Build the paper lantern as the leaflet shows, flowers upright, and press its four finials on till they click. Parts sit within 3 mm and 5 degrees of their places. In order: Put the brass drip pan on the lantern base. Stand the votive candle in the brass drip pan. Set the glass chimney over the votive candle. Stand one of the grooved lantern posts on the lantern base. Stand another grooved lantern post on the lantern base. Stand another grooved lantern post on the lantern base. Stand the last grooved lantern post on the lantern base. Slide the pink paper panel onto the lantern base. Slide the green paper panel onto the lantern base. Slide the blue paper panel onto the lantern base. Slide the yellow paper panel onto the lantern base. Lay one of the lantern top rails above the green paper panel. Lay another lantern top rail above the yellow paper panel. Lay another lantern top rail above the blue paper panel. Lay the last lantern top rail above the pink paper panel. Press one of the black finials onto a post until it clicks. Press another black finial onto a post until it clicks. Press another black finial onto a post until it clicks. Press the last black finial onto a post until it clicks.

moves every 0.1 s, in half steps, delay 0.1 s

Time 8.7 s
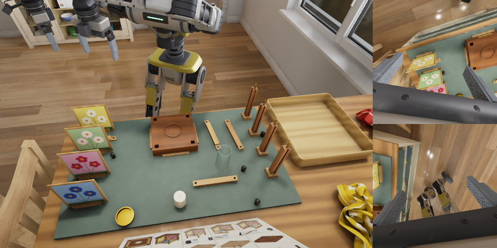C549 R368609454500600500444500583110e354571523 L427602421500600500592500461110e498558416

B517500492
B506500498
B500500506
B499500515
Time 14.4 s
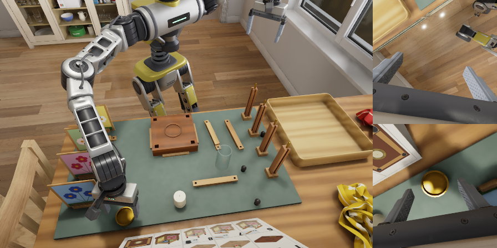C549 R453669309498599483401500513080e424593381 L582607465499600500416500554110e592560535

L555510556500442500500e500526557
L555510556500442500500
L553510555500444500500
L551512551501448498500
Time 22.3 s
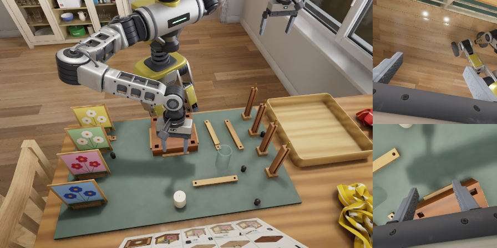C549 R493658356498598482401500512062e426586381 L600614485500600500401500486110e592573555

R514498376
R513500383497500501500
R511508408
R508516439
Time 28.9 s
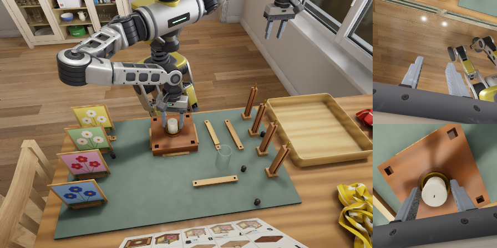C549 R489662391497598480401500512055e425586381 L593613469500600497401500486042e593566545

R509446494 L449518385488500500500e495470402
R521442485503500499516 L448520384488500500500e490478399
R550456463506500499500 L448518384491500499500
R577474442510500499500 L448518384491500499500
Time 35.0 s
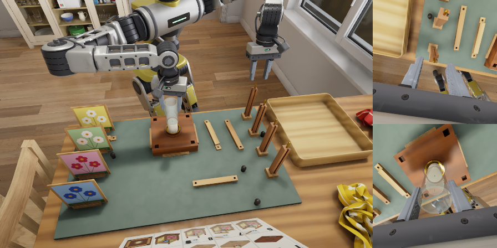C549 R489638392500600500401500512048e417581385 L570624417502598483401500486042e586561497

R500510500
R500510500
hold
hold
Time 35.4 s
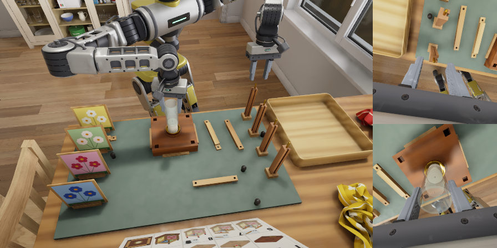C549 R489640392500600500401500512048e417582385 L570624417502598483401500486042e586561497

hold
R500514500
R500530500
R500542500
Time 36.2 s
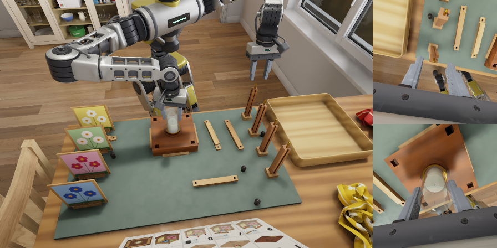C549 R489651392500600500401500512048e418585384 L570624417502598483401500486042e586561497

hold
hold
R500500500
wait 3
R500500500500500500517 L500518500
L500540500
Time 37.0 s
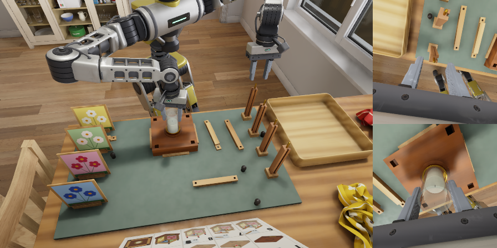C549 R489652392500600500401500512048e418586384 L570624417502598483401500486042e586561497

L500560500
R500498500 L500568500
R500488500 L500570500
R500474500 L498562499
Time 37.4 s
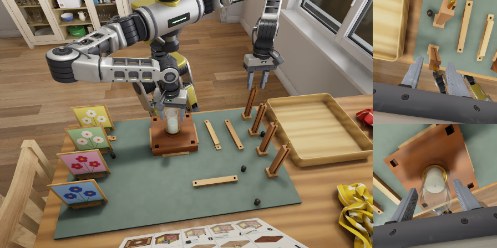C549 R489651392500600500401500512065e418586384 L570637418502599483401500486042e587565495

R500456500 L498544499
R500444500 L500526500
R500450500 L500512500
R500464500
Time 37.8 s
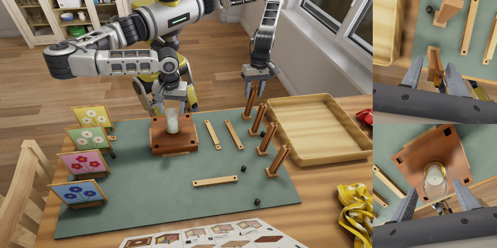C549 R489641392500600500401500512065e417583384 L570646417502599483401500486042e588570493

R500482500 L500500500
hold
hold
L500500500500500500460
L500500500500500500460
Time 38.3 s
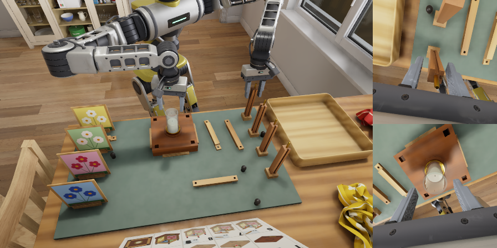C549 R489638392500600500401500512065e417582385 L570646417502599483401500486042e588570493

R500500500 L500500500500500500465
hold
hold
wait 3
R498486499500492500500 L500482500
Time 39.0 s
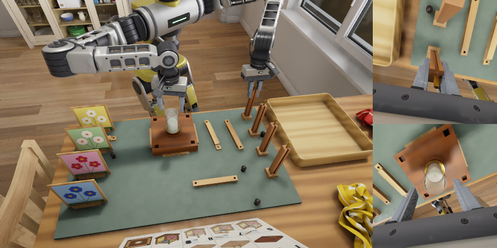C549 R489638392500600500401500512065e417582385 L570646417502599483401500486019e588570493

R498474496500482500500 L500464500
R494470491500466500500 L496448500
R490472486500448500500 L484446499e486468503
R489474484500438500500 L451456495
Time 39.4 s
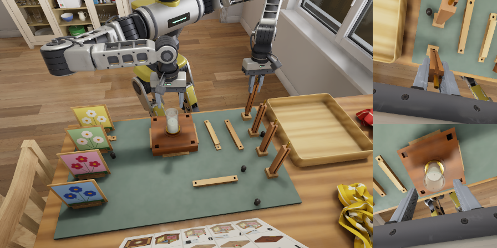C549 R488633391500600500400500492065e417581385 L570638417502598483401500486019e588567494

R487476483500434500500e487496506 L414472491
R486478484500432500500e491494506 L391484488
R488478485500430500500 L380488488
R489476484500430500500 L375490488
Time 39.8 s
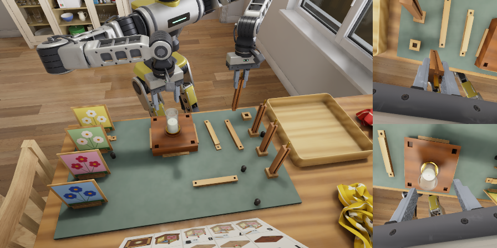C549 R486628387500600500416500446065e414581386 L551632415502599483401500486019e581561489

R487476483500432500500 L377492489
R486478484500432500500 L377492489
R488478485500432500500 L378492487
R489476484500432500500 L385494487
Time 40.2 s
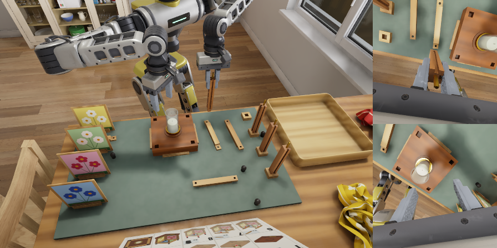C549 R483623384500600500454500411065e412582387 L524630413502599483401500486019e568557478

R489476484499432502500 L399500491
R489478484499432502500e496496502 L430512494
R489478484500432500500e495494504 L464520496
R489476484500432500500e495494504 L489516498
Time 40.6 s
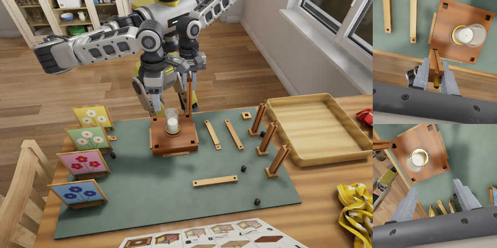C549 R480617380500600500503500400065e411581387 L505632411502599483401500486019e554557469

R488478485500432500500
R488480485500434500500 L500500500
R490484486500438500500
R493496489500454500500
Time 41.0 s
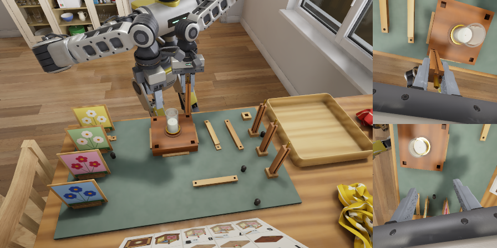C549 R478613377500600500551500414065e410581388 L504633411502598483401500486019e553557468

R494508494499472502500
R497510498499488502500
R500504500500496500500
hold
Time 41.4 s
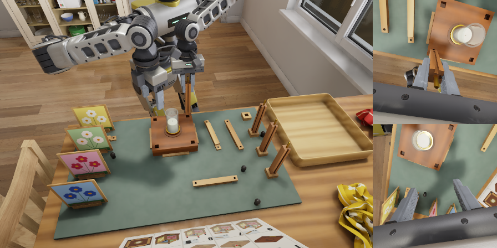C549 R477614376500600500566500425065e410582388 L504633411502598483401500486019e553557468

hold
hold
L500504500
L500508500
L499512502
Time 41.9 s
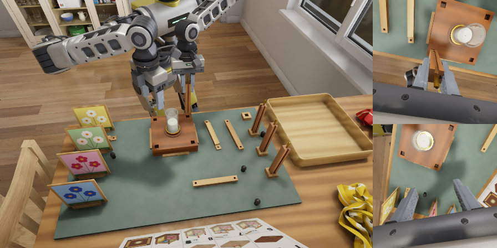C549 R477614376500600500566500425065e410582388 L504633410502598483401500486019e553557468

L499512502
L500510500
L500510500
L500510500
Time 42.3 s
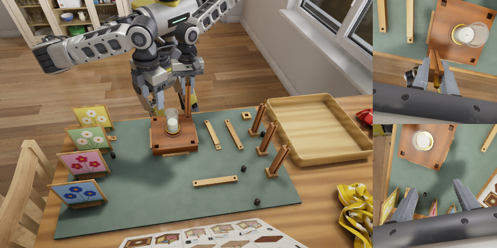C549 R477614376500600500566500425065e410582388 L504636411502599483401500486019e553558467

L500510500
L500510500
L500510500
L500510500
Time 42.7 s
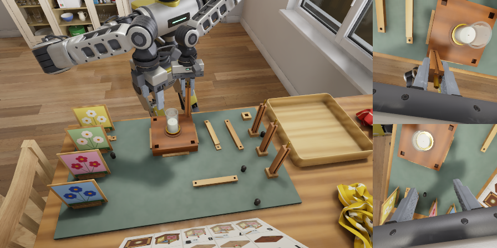C549 R477614376500600500566500425065e410582388 L504638411502598483401500486019e552559467

L500510500
L500512500
L500510500500498500500
L500506500
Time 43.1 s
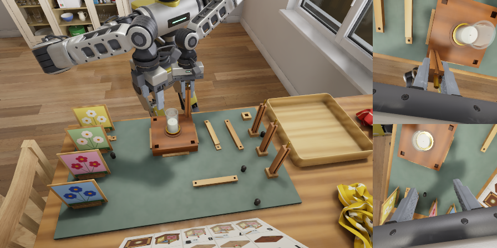C549 R477614376500600500566500425065e410582388 L504641411502599483401500486019e552560466

hold
hold
L500500500
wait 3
L500500500500500500517
hold
hold
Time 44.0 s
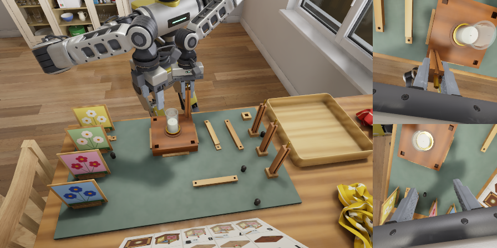C549 R477614376500600500566500425065e410582388 L504641411502598483401500486027e552560466

hold
L500494500
L500482500
L501462498
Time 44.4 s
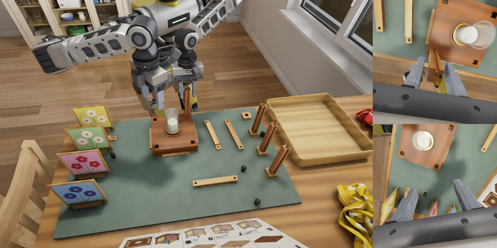C549 R477614376500600500566500425065e410582388 L504640411502598483401500486036e552560466

L500438500
L500420500
L500410500
L500416500
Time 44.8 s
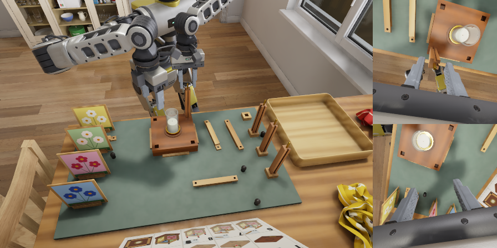C549 R477614376500600500566500425065e410582388 L504625411502598483401500486036e553556469

L500438500
L500464500
L500484500
L500496500
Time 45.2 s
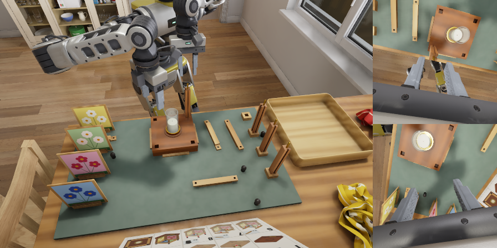C549 R477614376500600500566500425065e410582388 L504614411502598483401500486036e552551472

hold
hold
B500500498
B500500490
B500500477
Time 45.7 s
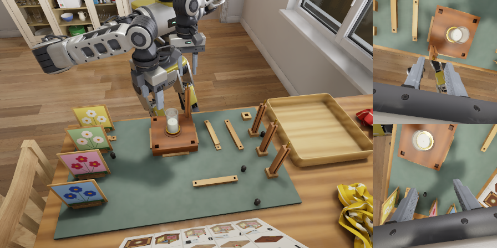C549 R477614376500600500566500425065e410582388 L504613411502598483401500486036e552551472

R498500499 B500500462
B500500450
R497502501 B500500440
R497500501 L497500501500502500500 B500500433
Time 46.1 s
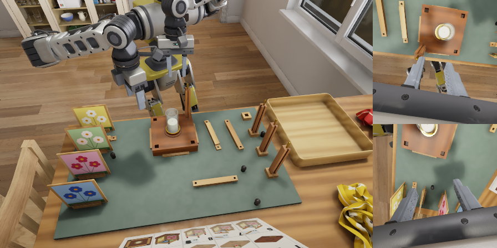C549 R461614377500600500556500417065e399582396 L493613408500598483400500498036e549551465

B500500428
R498500499500502500500 B500500426
B500500427
B500500430
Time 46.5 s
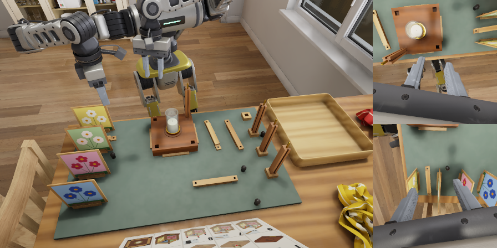C549 R434614383500600500536500407065e378582415 L472613407496598483402500521036e540551450

B500500436
R502500501 B500500444
B500500455
L501500498 B500500468
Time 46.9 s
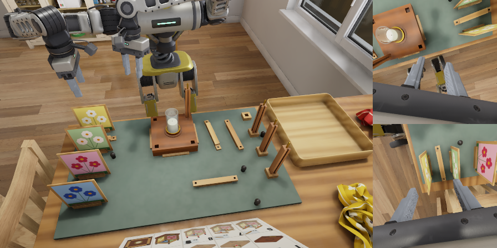C549 R414614393500600500518500402065e364582436 L455613409493598484408500539036e529551439

B500500481
R503500499 L503500499
R504500498500498500500 L503500499500498500500
hold
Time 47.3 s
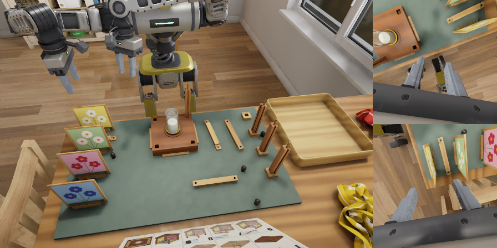C549 R409614396500600500513500401065e360582444 L451613410492598484410500543036e525551436

hold
hold
L515490498500498500506
L534482495500496500500
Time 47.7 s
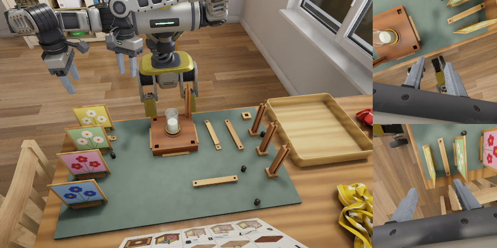C549 R409614396500600500514500401065e360582443 L452613410493598484409500542038e525551436

L567486491500492500500
L596498487500486500500
L614506484500484500500
L619510483500484500500
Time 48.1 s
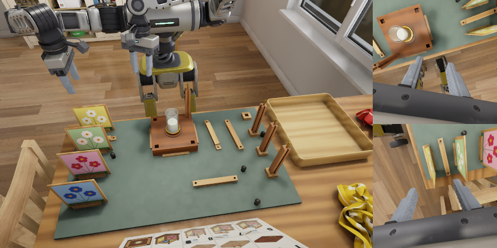C549 R409614396500600500514500401065e360582443 L468611408494598484406500535042e538549437

L619512483500484500500
L619512483501484498500
L619510483501484498500e587510534
L619510483501484498500e584512539
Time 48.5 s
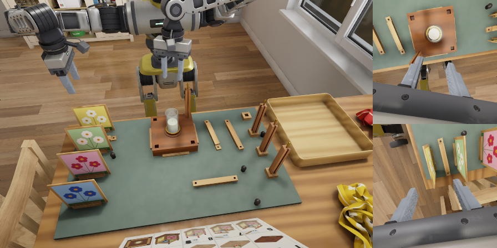C549 R409614396500600500514500401065e360582443 L494614404495598483403499523042e560551441

L619510483501484498500e582520542
L619512483500484500500e577526544
L617510484500484500500
L619510483499484497500
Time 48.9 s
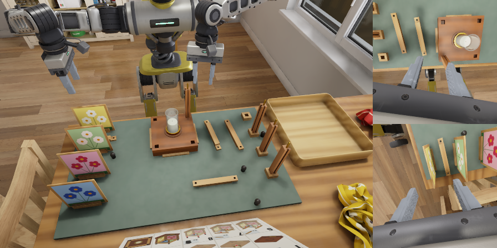C549 R409614396500600500514500401065e360582443 L520616401497598483401499512042e578555451

L619510483499484497500
L619512483500482500500
L619510483500482500500
L619512483501484498500e535526541
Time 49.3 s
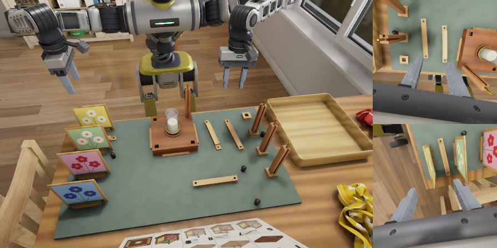C549 R409614396500600500514500401065e360582443 L546619397499598482400499499042e592563461

L614512484501486498500
L604512485498486499500
L577518490498488499500
L546524494
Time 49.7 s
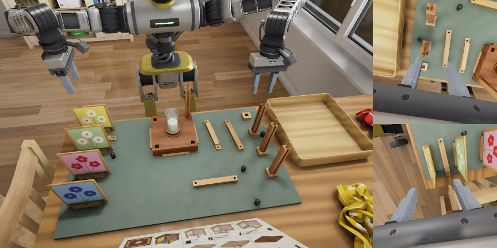C549 R409614396500600500514500401065e360582443 L570621394501598482401499488042e599569469

L519516496501498498500
hold
hold
hold
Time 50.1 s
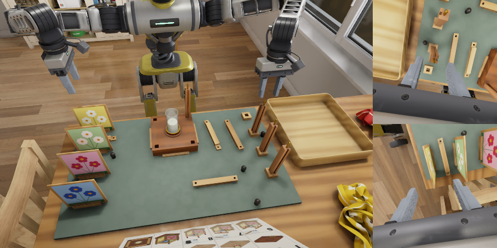C549 R409614396500600500514500401065e360582443 L574624394502599483401500486042e600571470

L500518500
L498538499
L500560500500498500500
L500570500
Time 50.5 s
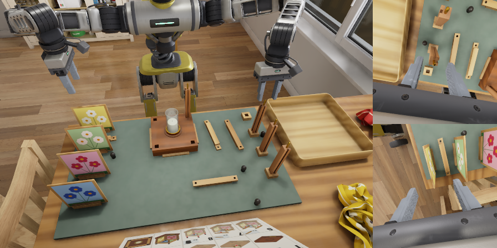C549 R409614396500600500514500401065e360582443 L573629394503598483401500486042e600572469

L500570500
L500562500
L500544500
L500526500
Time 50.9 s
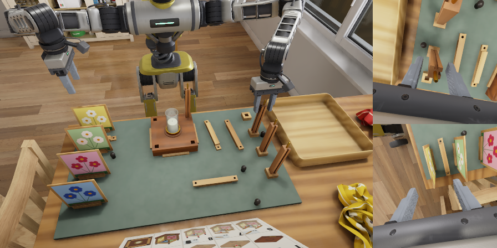C549 R409614396500600500514500401065e360582443 L574644394503599483401500486042e601577468

L500512500
hold
hold
L500498500500500500460
L500498500500500500460
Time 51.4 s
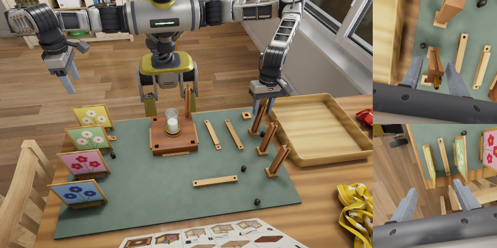C549 R409614396500600500514500401065e360582443 L574646394503598483401500486042e601579468

L500500500500500500460
L500500500500500500481
hold
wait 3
L500484500
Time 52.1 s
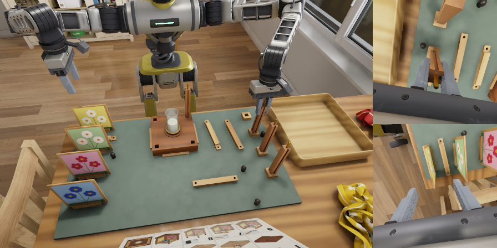C549 R409614396500600500514500401065e360582443 L574646394503598483401500486019e601578468

L500466500
L497450498500502500500
L492446497500506500500
L471456494500520500500
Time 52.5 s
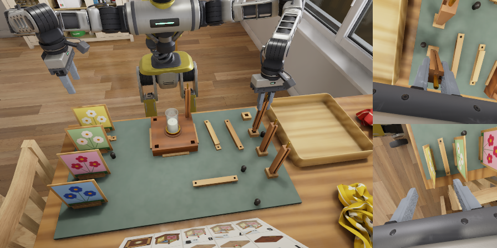C549 R409614396500600500514500401065e360582443 L573638393502598483401500487019e601577468

L447472486500536500500
L432486481500546500500
L426492479500550500500
L423496480500552500500
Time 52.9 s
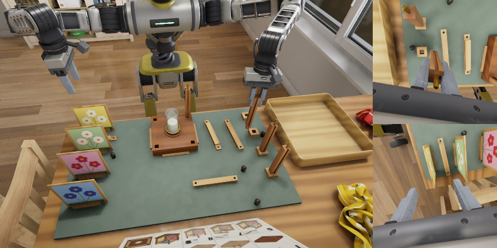C549 R409614396500600500514500401065e360582443 L562633390498598483401500514019e598574464

L421494479500554500500
L423494480500554500500
L422494481499552502500
L424496483499552502500e463492458
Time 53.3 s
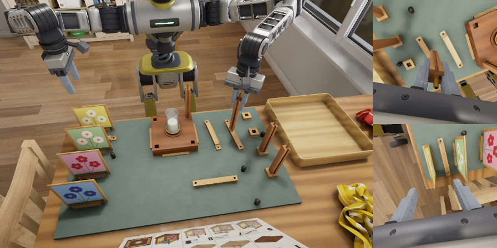C549 R409614396500600500514500401065e360582443 L545632386492599485415501552019e592573454

L425494481500552500500
L423494480500552500500
L423494480500554500500
L425494481500554500500
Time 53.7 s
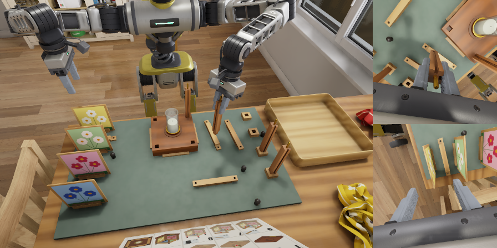C549 R409614396500600500514500401065e360582443 L528630382486599490441500581019e583572444

L426494482500552500500
L430498484499548502500
L439504485499542502500
L460514489500528500500
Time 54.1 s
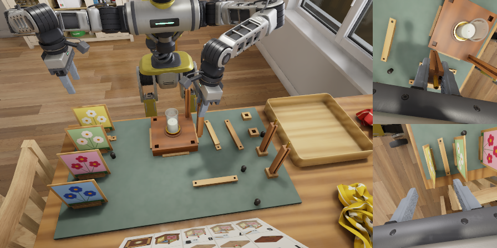C549 R409614396500600500514500401065e360582443 L512630378483598496476500597019e571573434

L480520494500516500500
L494516498
L498506499
hold
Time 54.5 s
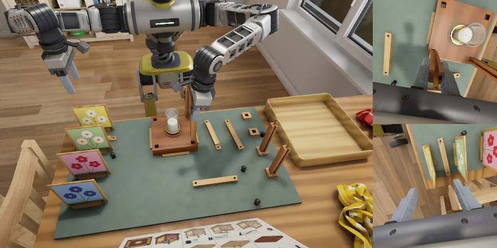C549 R409614396500600500514500401065e360582443 L508633377483598498486500599019e566576431

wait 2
L502504501
L500508500
L500510500
L500510500
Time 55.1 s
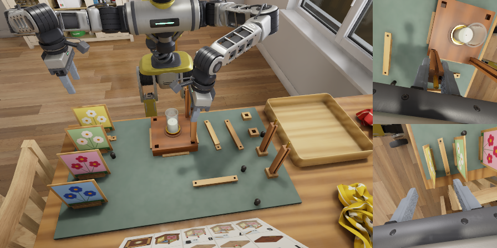C549 R409614396500600500514500401065e360582443 L508634377483598498486500599019e567577431

L499510502
L499510502
L500510500
L500510500
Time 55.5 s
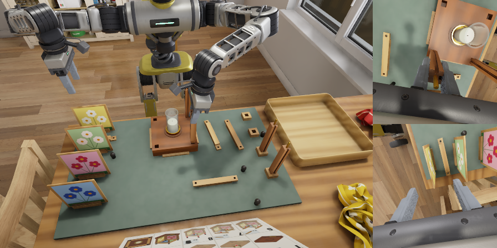C549 R409614396500600500514500401065e360582443 L508636377483598498486500599019e567578430

L500510500
L500510500
L500512500
L500512500
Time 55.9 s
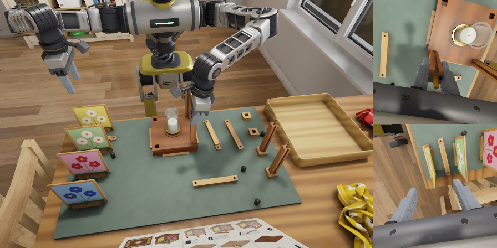C549 R409614396500600500514500401065e360582443 L508638377483598498486500599019e567579430

L500510500
L500508500
hold
L500502500
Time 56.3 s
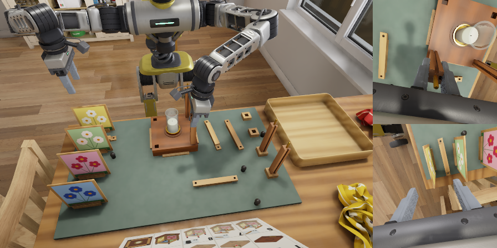C549 R409614396500600500514500401065e360582443 L508641377483598498486500599019e567580430

hold
hold
L500502500500500500517
hold
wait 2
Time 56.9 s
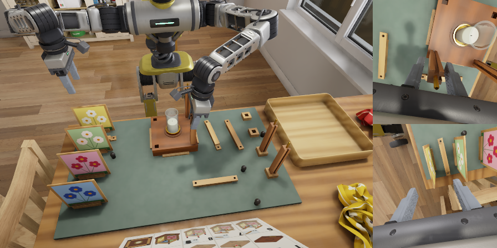C549 R409614396500600500514500401065e360582443 L508641377483598498486500599036e567580430

L500490500
L500474500e496482502
L500448500e496468507
L500422500
